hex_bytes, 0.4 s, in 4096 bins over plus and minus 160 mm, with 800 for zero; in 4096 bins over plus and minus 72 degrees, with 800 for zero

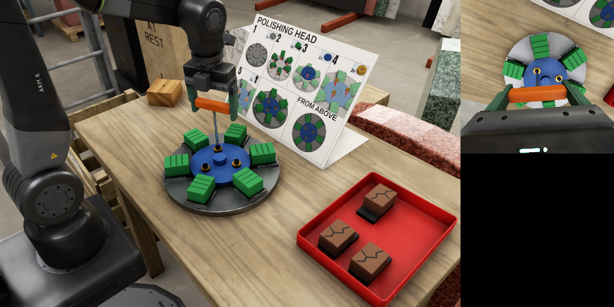R -67 466 730, 1 100 1, 89 0 -45, 95. Base. Camera 631, -4 64 77, 100 6 0

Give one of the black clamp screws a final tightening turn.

5EE80A74F8118042F4390800800800
